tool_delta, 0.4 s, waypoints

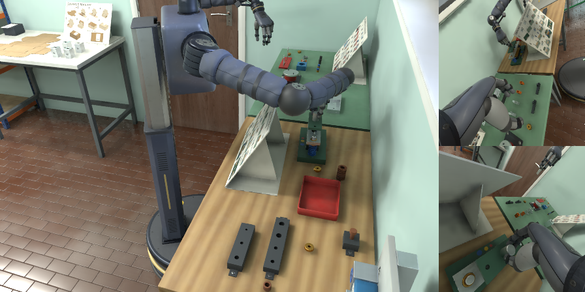R 361 709 1248, -3 100 1, -26 -2 97, 16, tips 15 31 124, 23 62 126, 6 61 125, -10 43 56, -22 42 51. L 189 579 1769, 0 100 0, -45 0 89, 57, tips 15 -11 124, 24 -82 125, 6 -83 126, -10 -40 66, -21 -40 59. Base. Camera 1672, -2 56 83, 100 4 0

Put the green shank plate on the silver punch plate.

R501500516500500500485t502521493i498484494m500494498r500500500l501499501 L501500500500500500499t500500500i500500500m500500500r500500500l500500500 B500500500
